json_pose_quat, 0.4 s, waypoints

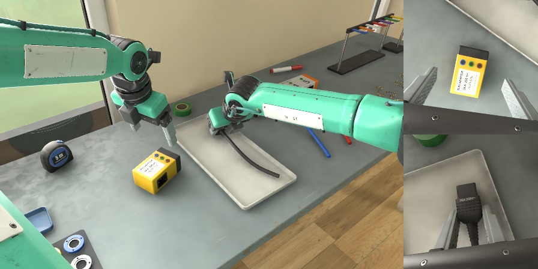R 804 208 874, 50 25 -83, 43 -90 -1, 33. L 636 367 990, 23 -13 -96, -53 -85 -1, 95. Camera 71 246 1416, 79 2 -61, 1 -100 -2
{"right": {"position": [0.804, 0.208, 0.874], "rotation": [0.068, -0.933, -0.210, -0.283], "gripper": 0.033}, "left": {"position": [0.636, 0.367, 0.990], "rotation": [0.031, 0.953, -0.273, 0.132], "gripper": 0.095}}

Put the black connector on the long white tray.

{"right": {"position": [0.803, 0.209, 0.873], "gripper": 0.055}}
